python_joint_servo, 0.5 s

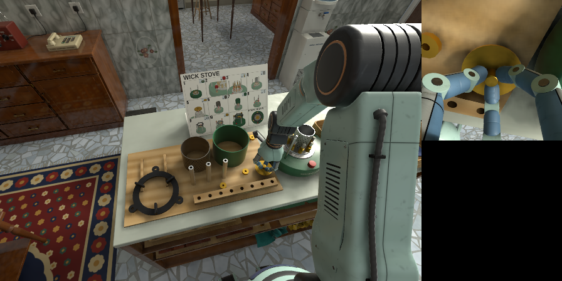R joints 15 31 115 4 28 82, 414 -117 864, -1 0 -100, -17 -99 0, 11, tips 0 -14 147, 11 7 146, -11 6 147. Torso joints 287. Base. Head -12 50. Camera 48 194 1534, 63 -13 -77, -21 -98 0
arm.servo_j([0.260, 0.544, 2.002, 0.062, 0.482, 1.427])
arm.gripper.move(0.011)
arm.move_thumb(0.000, -0.014, 0.147)
arm.move_index(0.011, 0.007, 0.146)
arm.move_middle(-0.011, 0.006, 0.147)
torso.move(0.287)
base.move(0.000, 0.000, 0.000)
head.move(-0.211, 0.872)

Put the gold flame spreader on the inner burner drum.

arm.servo_j([0.276, 0.467, 1.791, 0.045, 0.768, 1.409])
arm.gripper.move(0.000)
arm.move_thumb(0.000, -0.005, 0.142)
arm.move_index(0.000, 0.000, 0.140)
arm.move_middle(0.001, -0.001, 0.140)
